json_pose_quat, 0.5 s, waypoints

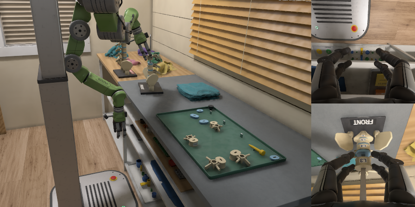R 427 310 966, 37 -10 -92, 22 98 -2, 38, tips 18 -27 147, 18 27 147, -18 28 147, -18 -28 147. L 208 190 532, 0 0 -100, 0 100 0, 59, tips 18 38 146, 18 -38 147, -18 -38 147, -18 38 147. Base. Camera -92 -1198 1320, 33 86 -39, 94 -35 2
{"right": {"position": [0.427, 0.310, 0.966], "rotation": [0.194, 0.106, 0.975, -0.030], "gripper": 0.038, "thumb": [0.018, -0.027, 0.147], "index": [0.018, 0.027, 0.147], "middle": [-0.018, 0.028, 0.147], "ring": [-0.018, -0.028, 0.147]}, "left": {"position": [0.208, 0.190, 0.532], "rotation": [0.001, -0.001, -1.000, 0.000], "gripper": 0.059, "thumb": [0.018, 0.038, 0.146], "index": [0.018, -0.038, 0.147], "middle": [-0.018, -0.038, 0.147], "ring": [-0.018, 0.038, 0.147]}, "base": [0.000, 0.000, 0.000]}

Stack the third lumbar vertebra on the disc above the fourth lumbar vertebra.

{"right": {"position": [0.426, 0.310, 0.944], "rotation": [0.194, 0.105, 0.975, -0.027], "gripper": 0.059, "thumb": [0.018, -0.040, 0.147], "index": [0.018, 0.039, 0.147], "middle": [-0.018, 0.015, 0.142], "ring": [-0.018, -0.013, 0.141]}, "left": {"position": [0.208, 0.189, 0.532], "gripper": 0.060}}
